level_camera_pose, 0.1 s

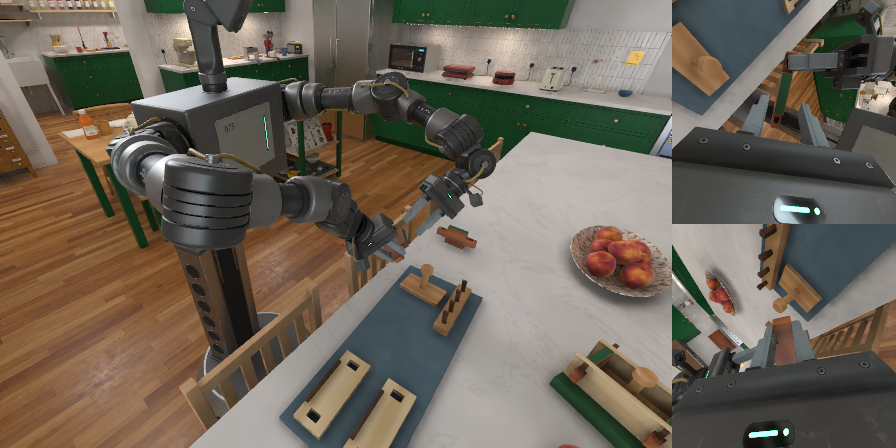R 147 495 601, 69 68 24, -71 71 1, 23. L 201 454 667, -68 67 -30, -71 -71 1, 42. Base. Camera 667, 0 56 83, 100 -1 0
R537624400569568524429571501023 L550614417432567470429429501042 B500500500

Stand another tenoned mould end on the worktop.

R537624400569568524429571502000
